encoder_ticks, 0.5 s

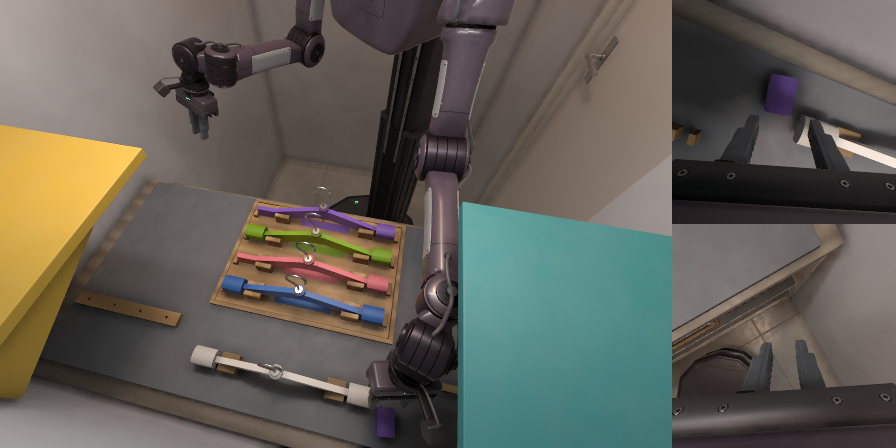R joints 7 3 -13 100 66 -91 109, 504 -230 1005, 28 0 -96, 30 -95 9, 24. L joints 17 18 43 65 -21 -72 33, 492 596 938, 27 14 -95, 83 -54 16, 52. Torso joints 926. Base. Camera 586 565 1595, -31 -44 -84, -82 58 -1
2132,2080,1903,3182,2795,1017,3290,24,2241,2249,2538,2793,1813,1233,2423,52,926,0,0,2048

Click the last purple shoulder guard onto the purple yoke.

2131,2081,1903,3184,2796,1016,3289,24,2313,2342,2415,2653,1838,1204,2390,52,926,0,0,2048
